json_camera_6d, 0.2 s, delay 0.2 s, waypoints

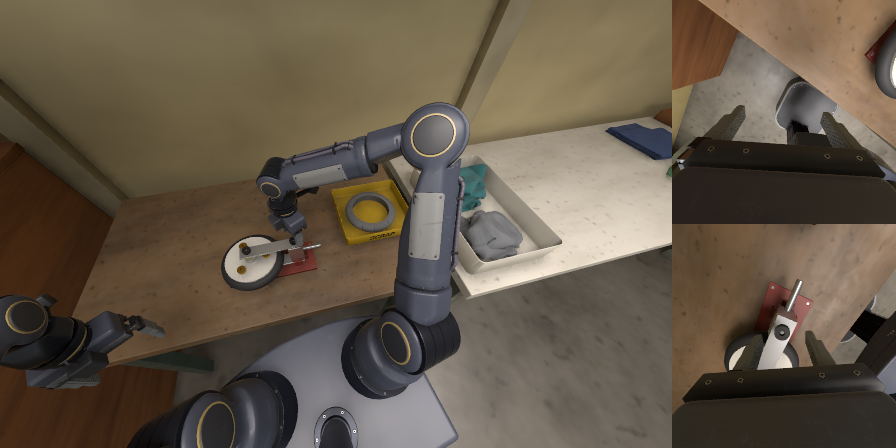R -130 33 665, 0 59 80, 67 60 -44, 60. L -419 261 449, 0 59 81, 73 -55 41, 110. Base. Camera 1508, 0 -59 -80
{"right": {"position": [-0.130, 0.033, 0.665], "rotation": [0.741, -0.539, 0.401, 0.671, 0.598, -0.438], "gripper": 0.060}, "left": {"position": [-0.419, 0.261, 0.449], "rotation": [-0.685, -0.589, 0.429, 0.729, -0.552, 0.406], "gripper": 0.110}, "base": [0.000, 0.000, 0.000]}

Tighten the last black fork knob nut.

{"right": {"position": [-0.110, 0.020, 0.615], "rotation": [0.114, -0.798, 0.591, 0.993, 0.094, -0.065], "gripper": 0.060}, "left": {"position": [-0.419, 0.261, 0.449], "rotation": [-0.685, -0.589, 0.430, 0.729, -0.552, 0.406], "gripper": 0.110}, "base": [0.000, 0.000, 0.000]}
